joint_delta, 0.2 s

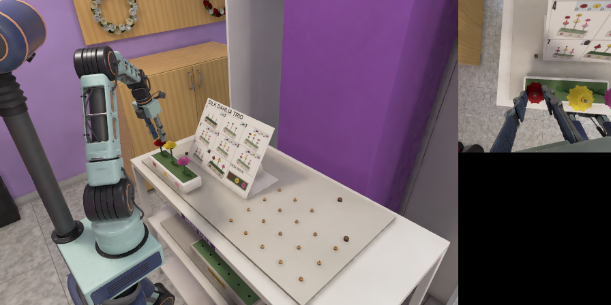R joints -56 27 -6 93 -6 50 40, 404 420 170, 20 5 -98, 26 -97 0, 38. Torso joints 373. Base. Camera -136 -698 819, 55 65 -53, 75 -66 -4

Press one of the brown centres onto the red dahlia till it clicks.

R500496500497500507499500 B500500500
